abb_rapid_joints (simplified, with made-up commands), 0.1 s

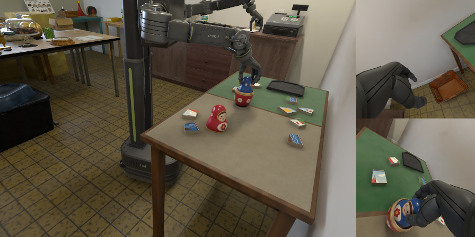R joints 90 69 -97 104 90 -47 -2, 534 -278 909, 0 0 -100, 81 59 0, 36, tips 13 14 104, 18 62 105, 3 64 105, -10 58 102, -23 59 92. L joints 99 73 -84 98 78 -71 28, 551 383 1042, 0 0 -100, -100 -1 0, 26, tips 13 -13 105, 12 -66 105, 5 -36 62, -8 -34 55, -18 -33 50. Torso joints 662. Base. Camera 488 -1166 1205, -23 83 -51, 95 29 5
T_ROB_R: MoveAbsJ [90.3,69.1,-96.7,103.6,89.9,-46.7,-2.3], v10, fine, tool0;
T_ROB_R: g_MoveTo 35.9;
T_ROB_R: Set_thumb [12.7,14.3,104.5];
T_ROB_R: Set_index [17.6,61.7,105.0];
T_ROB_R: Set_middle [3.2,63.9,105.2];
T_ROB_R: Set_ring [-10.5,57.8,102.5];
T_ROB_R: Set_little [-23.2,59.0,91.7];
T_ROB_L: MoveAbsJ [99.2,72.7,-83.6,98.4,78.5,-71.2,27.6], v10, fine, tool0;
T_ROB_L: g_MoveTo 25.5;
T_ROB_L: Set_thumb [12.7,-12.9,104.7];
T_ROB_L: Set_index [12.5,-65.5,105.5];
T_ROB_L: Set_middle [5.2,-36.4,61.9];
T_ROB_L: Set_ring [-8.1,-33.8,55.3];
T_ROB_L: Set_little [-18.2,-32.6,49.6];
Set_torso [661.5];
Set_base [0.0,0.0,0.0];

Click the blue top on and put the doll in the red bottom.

T_ROB_R: MoveAbsJ [90.1,69.0,-96.8,103.6,89.8,-46.5,-2.3], v10, fine, tool0;
T_ROB_R: g_MoveTo 36.2;
T_ROB_R: Set_thumb [12.8,13.1,104.5];
T_ROB_R: Set_index [17.5,62.8,105.0];
T_ROB_R: Set_middle [3.1,64.9,105.3];
T_ROB_R: Set_ring [-10.5,58.8,102.5];
T_ROB_R: Set_little [-23.2,60.0,91.7];
T_ROB_L: g_MoveTo 25.1;
T_ROB_L: Set_thumb [13.1,-13.2,104.6];
T_ROB_L: Set_index [12.9,-66.1,105.5];
T_ROB_L: Set_middle [5.3,-36.4,61.6];
T_ROB_L: Set_ring [-8.1,-33.9,55.4];
T_ROB_L: Set_little [-17.9,-32.4,48.9];
Set_base [0.1,0.0,0.0];
